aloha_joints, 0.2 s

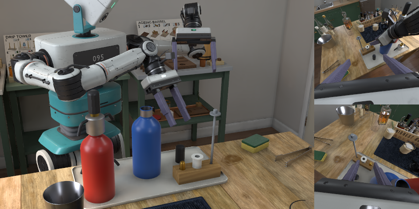R joints 93 4 -80 96 -127 100 86, 531 51 192, 65 -1 -76, -2 -100 1, 54. L joints 63 72 -20 126 -79 85 12, 427 232 308, 54 -48 -69, -67 -75 -1, 128. Torso joints 394. Base. Camera 1322 -760 700, -69 62 -37, 67 74 0
[1.104, 1.255, -0.348, 2.197, -1.375, 1.484, 0.201, 1.00, 1.620, 0.064, -1.397, 1.678, -2.217, 1.748, 1.509, 0.43, 0.394, 0.000, 0.000, 0.000]

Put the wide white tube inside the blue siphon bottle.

[1.102, 1.256, -0.347, 2.197, -1.373, 1.481, 0.199, 1.00, 1.570, -0.024, -1.458, 1.515, -2.280, 1.707, 1.560, 0.43, 0.394, 0.000, 0.000, 0.000]
